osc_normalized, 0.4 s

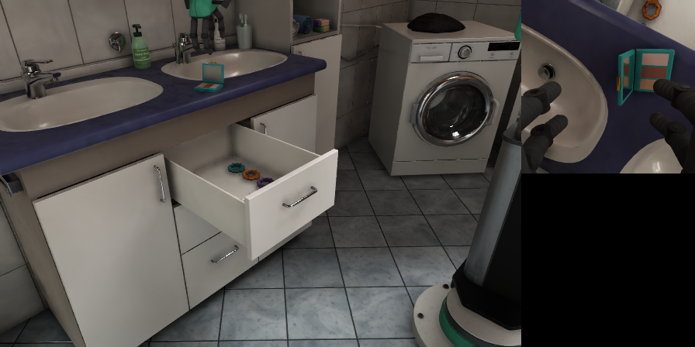R 474 -866 449, -25 -12 -96, 86 43 -28, 85, tips 18 -51 146, 18 50 146, -18 50 146, -18 -50 146. Camera 1246 146 688, -60 -63 -49, -71 70 -3

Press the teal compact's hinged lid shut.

[-0.001, 0.001, -0.224, 0.004, -0.009, 0.000, -0.35, 0.000, 0.000, 0.000, 0.000, 0.000, 0.000, 0.000, 0.000, 0.000, 0.000, 0.000, 0.000]
